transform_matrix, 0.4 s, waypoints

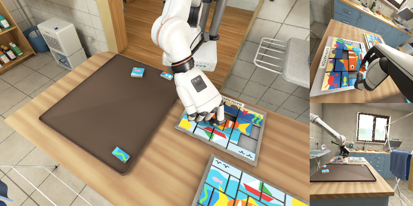R 589 101 46, -11 11 -99, 72 69 -1, 28, tips 23 33 155, 23 100 157, 9 64 89, -14 60 80, -31 59 73. Base. Camera 951 10 526, -61 -13 -78, -20 98 0
matrix: -0.680 0.725 -0.113 0.589 0.716 0.689 0.111 0.101 0.158 -0.006 -0.987 0.046; gripper: 0.028; thumb: 0.023 0.033 0.155; index: 0.023 0.100 0.157; middle: 0.009 0.064 0.089; ring: -0.014 0.060 0.080; little: -0.031 0.059 0.073
base: 0.000 0.000 0.000

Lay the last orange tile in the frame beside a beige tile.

matrix: -0.914 0.372 -0.161 0.561 0.367 0.928 0.064 0.191 0.173 -0.001 -0.985 0.040; gripper: 0.012; thumb: 0.024 0.046 0.151; index: 0.025 0.088 0.152; middle: 0.009 0.063 0.090; ring: -0.014 0.061 0.079
